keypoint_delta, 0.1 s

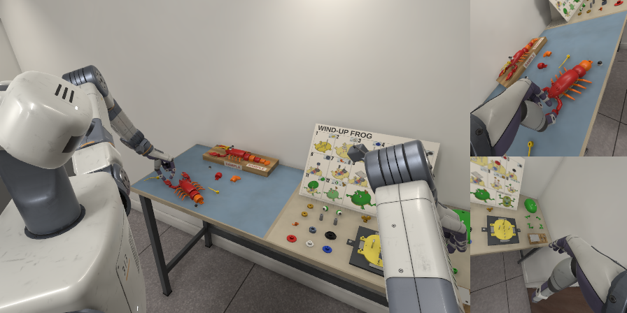R 313 396 363, 0 100 0, 96 0 29, 96, tips 15 -12 123, 21 106 124, 4 106 125, -13 107 122, -28 104 102. L -316 629 994, 5 99 -13, -93 0 -38, 6, tips 15 -32 123, 16 -61 124, 7 -44 73, -10 -40 64, -21 -39 59. Base. Camera 685, -2 48 88, 100 3 0

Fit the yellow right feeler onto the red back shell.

R500500500 L558489486505501511494501513t501497499i500504499m500500498r500500499l500500499 B500500500
